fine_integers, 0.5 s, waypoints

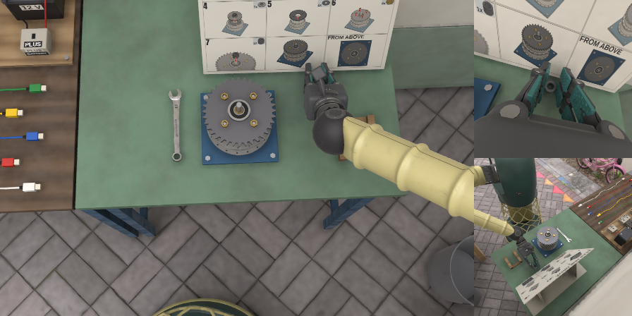R 816 -41 48, 72 27 -64, 35 -94 -1, 22. Camera 310 -22 1115, 25 8 -97, 31 -95 0
81632,-4071,4776,-26693,-4723,-12533,2152

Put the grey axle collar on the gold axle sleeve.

78103,-1685,14060,-26737,-4746,-12438,0
